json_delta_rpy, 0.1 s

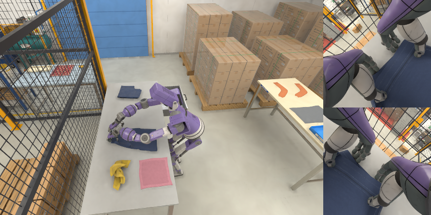R 719 -34 819, 0 0 -100, 96 27 0, 50, tips 15 15 125, 21 79 125, 4 80 125, -13 80 122. L 714 70 817, -7 1 -100, -97 25 7, 56, tips 15 -11 124, 21 -82 125, 4 -82 125, -13 -83 122. Base. Camera 313 1176 2262, -7 -73 -68, -100 8 1

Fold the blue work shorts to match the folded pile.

{}
